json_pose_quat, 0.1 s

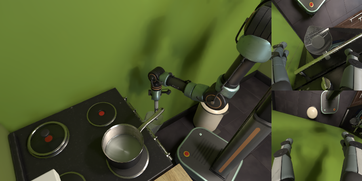R 314 -327 1455, 0 0 -100, 0 100 0, 126, tips 0 -75 146, 12 74 147, -12 74 147. L 386 296 846, -13 10 -99, -63 76 16, 126, tips 0 84 140, 12 -83 141, -12 -83 141. Camera 24 893 1763, 44 -51 -74, -76 -65 0
{"right": {"position": [0.314, -0.327, 1.455], "rotation": [0.001, 0.000, -1.000, 0.000], "gripper": 0.126, "thumb": [0.000, -0.075, 0.146], "index": [0.012, 0.074, 0.147], "middle": [-0.012, 0.074, 0.147]}, "left": {"position": [0.386, 0.296, 0.846], "rotation": [0.045, 0.341, -0.936, -0.069], "gripper": 0.126, "thumb": [0.000, 0.084, 0.140], "index": [0.012, -0.083, 0.141], "middle": [-0.012, -0.083, 0.141]}}

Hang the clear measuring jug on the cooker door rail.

{"right": {"rotation": [0.000, 0.000, -1.000, 0.000]}, "left": {"position": [0.386, 0.295, 0.849], "rotation": [0.046, 0.341, -0.936, -0.070], "thumb": [0.000, 0.084, 0.141], "index": [0.012, -0.084, 0.141]}}
